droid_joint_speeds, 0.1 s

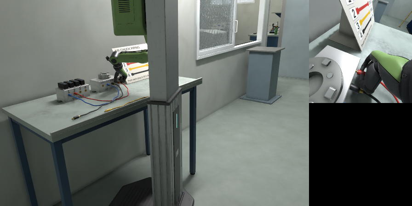R joints -11 27 101 -89 127, 364 -390 894, 36 10 -93, -40 -88 -26, 1, tips 14 36 105, 18 58 108, 7 45 63, -10 43 56. Torso joints 884. Base. Camera -479 1204 1343, 32 -89 -32, -95 -32 -4

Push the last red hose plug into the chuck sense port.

[0.07, -0.02, -0.07, 0.00, -0.04, 1.00, 0.000, 0.000, 0.000, 0.000, 0.000, 0.000, 0.000, 0.000, 0.000, 0.000, 0.000, 0.000, 0.000, 0.000, 0.000, 0.00]
